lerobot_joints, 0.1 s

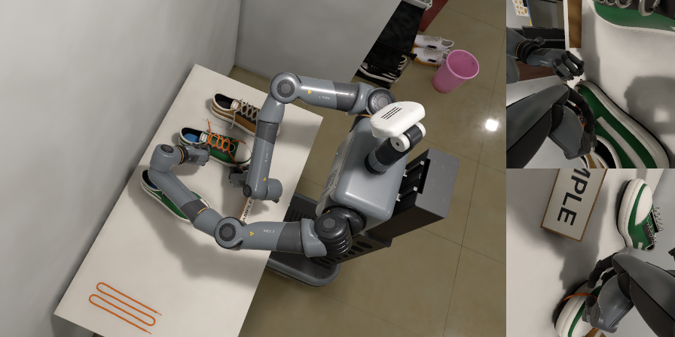R joints 96 10 -106 97 -127 90 -129, 418 13 44, 32 -78 -55, 74 56 -37, 3, tips 17 32 108, 25 61 109, 6 44 75, -13 40 67. L joints 59 32 -61 47 -61 89 -4, 585 18 89, 19 -75 -63, 97 4 24, 0, tips 17 -40 108, 24 -49 109, 6 -45 64, -14 -43 56. Torso joints 658. Base. Camera 324 526 1452, 3 -35 -93, -92 -38 11
{"right_j1.pos": 96.3, "right_j2.pos": 9.9, "right_j3.pos": -106.4, "right_j4.pos": 96.8, "right_j5.pos": -127.3, "right_j6.pos": 89.7, "right_j7.pos": -129.1, "right_grip.pos": 4, "right_thumb_x.pos": 16.6, "right_thumb_y.pos": 32.1, "right_thumb_z.pos": 108.2, "right_index_x.pos": 25.2, "right_index_y.pos": 60.6, "right_index_z.pos": 109.2, "right_middle_x.pos": 5.6, "right_middle_y.pos": 43.5, "right_middle_z.pos": 74.9, "right_ring_x.pos": -13.1, "right_ring_y.pos": 40.4, "right_ring_z.pos": 66.9, "left_j1.pos": 59.2, "left_j2.pos": 31.8, "left_j3.pos": -60.9, "left_j4.pos": 46.9, "left_j5.pos": -60.9, "left_j6.pos": 89.0, "left_j7.pos": -3.7, "left_grip.pos": 0, "left_thumb_x.pos": 17.0, "left_thumb_y.pos": -39.9, "left_thumb_z.pos": 107.7, "left_index_x.pos": 24.1, "left_index_y.pos": -49.3, "left_index_z.pos": 108.6, "left_middle_x.pos": 5.6, "left_middle_y.pos": -44.8, "left_middle_z.pos": 63.8, "left_ring_x.pos": -13.6, "left_ring_y.pos": -43.2, "left_ring_z.pos": 56.0, "t1.pos": 658.4, "forward.pos": 0.0, "left.pos": 0.0, "turn_left.pos": 0.0}

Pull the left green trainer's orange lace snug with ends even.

{"right_j1.pos": 96.0, "right_j2.pos": 10.2, "right_j3.pos": -106.9, "right_j4.pos": 97.0, "right_j5.pos": -127.7, "right_j6.pos": 89.3, "right_j7.pos": -128.9, "right_grip.pos": 4, "right_thumb_x.pos": 16.7, "right_thumb_y.pos": 32.1, "right_thumb_z.pos": 108.2, "right_index_x.pos": 25.3, "right_index_y.pos": 60.5, "right_index_z.pos": 109.0, "right_middle_x.pos": 5.6, "right_middle_y.pos": 44.2, "right_middle_z.pos": 74.4, "right_ring_x.pos": -13.2, "right_ring_y.pos": 40.6, "right_ring_z.pos": 67.2, "left_j1.pos": 59.3, "left_j2.pos": 31.8, "left_j3.pos": -61.0, "left_j4.pos": 46.9, "left_j5.pos": -60.9, "left_j6.pos": 88.9, "left_j7.pos": -3.7, "left_grip.pos": 0, "left_thumb_x.pos": 17.7, "left_thumb_y.pos": -43.9, "left_thumb_z.pos": 105.8, "left_index_x.pos": 24.1, "left_index_y.pos": -44.3, "left_index_z.pos": 105.5, "left_middle_x.pos": 5.6, "left_middle_y.pos": -45.0, "left_middle_z.pos": 64.4, "left_ring_x.pos": -13.5, "left_ring_y.pos": -42.8, "left_ring_z.pos": 56.4, "t1.pos": 658.4, "forward.pos": 0.0, "left.pos": 0.0, "turn_left.pos": 0.0}
